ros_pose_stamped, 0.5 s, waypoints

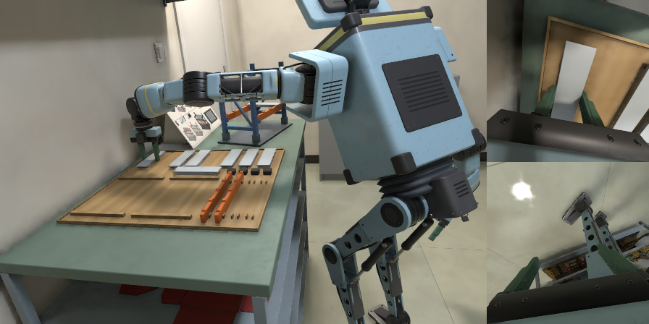R 28 -335 388, 17 53 -83, -77 60 22, 110. L 510 679 869, 0 0 -100, -65 -76 0, 43. Base. Camera -728 867 1271, 85 -40 -36, -46 -88 -10
right_pose: {position: {x: 0.0276, y: -0.3348, z: 0.3876}, orientation: {x: -0.391, y: 0.874, z: 0.213, w: 0.195}}
right_gripper: {position: 0.1100}
left_pose: {position: {x: 0.5095, y: 0.6794, z: 0.8695}, orientation: {x: 0.939, y: -0.343, z: 0.000, w: 0.002}}
left_gripper: {position: 0.0433}
base: {forward: 0.0000, left: 0.0000, turn_left: 0.000}

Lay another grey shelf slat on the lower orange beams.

left_pose: {position: {x: 0.4864, y: 0.6364, z: 0.9265}, orientation: {x: 0.963, y: -0.270, z: -0.002, w: 0.004}}
left_gripper: {position: 0.0336}
base: {forward: 0.0001, left: 0.0000, turn_left: 0.000}
